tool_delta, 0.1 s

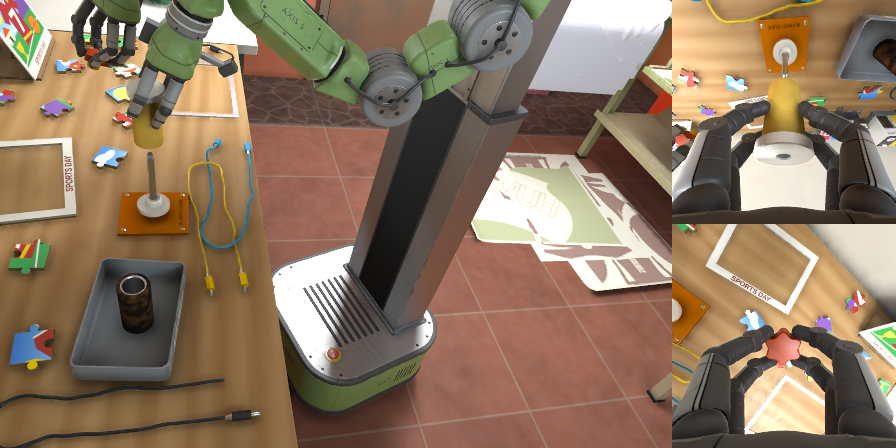R -349 512 894, -35 93 -15, -77 -19 61, 19, tips 19 -18 145, 18 16 145, -18 15 144, -18 -16 145. L -208 476 701, -39 92 -4, 11 0 -99, 29, tips 19 22 146, 18 -23 146, -18 -22 146, -18 21 146. Base. Camera 706, 13 68 72, 98 -18 0

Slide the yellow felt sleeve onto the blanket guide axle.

R500500500500500500485t499512495i500482492m500484493r500517492 L506501512500501500485t500488496i500519493m501518494r501482494 B500500500
